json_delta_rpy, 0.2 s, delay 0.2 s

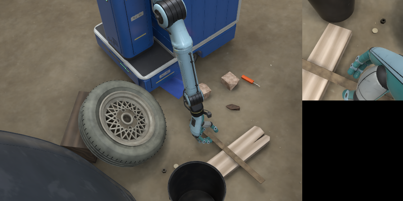R 262 728 92, -57 37 -74, 81 7 -59, 39, tips 18 27 148, 28 84 149, 7 84 149, -12 48 79, -26 46 71. Camera 949 1369 1696, -29 -51 -81, -80 59 -9

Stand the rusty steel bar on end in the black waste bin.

{"arm": {"position": {"x": -2.0, "y": 2.1, "z": -17.3}}}
